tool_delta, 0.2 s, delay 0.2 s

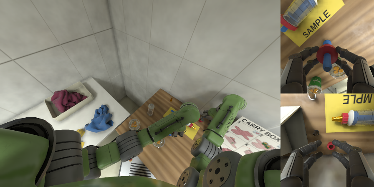R 495 675 262, 0 100 0, -71 0 70, 27, tips 18 -22 146, 18 21 147, -18 21 146, -18 -22 147. L 225 649 194, 0 100 0, 8 0 -100, 41, tips 19 28 146, 18 -29 146, -18 -28 146, -18 28 146. Base. Camera 764, 0 80 61, 100 0 0

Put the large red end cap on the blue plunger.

R500500500500500500501t500500500i500500500m500500500r500499500 L499500521500500500484t499484495i501526491m501526491r501474491 B500500500
